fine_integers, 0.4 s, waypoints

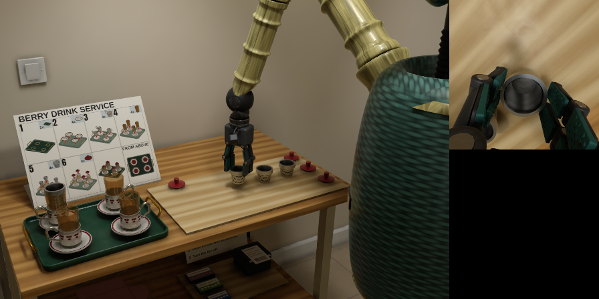R 525 -526 87, 1 0 -100, 94 -35 1, 56. Base. Camera 269 997 809, 18 -90 -39, -98 -19 0
52525,-52620,8656,25753,17920,131,5556,0,0,0

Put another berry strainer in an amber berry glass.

58995,-45218,14222,25755,17936,78,4976,8,9,2
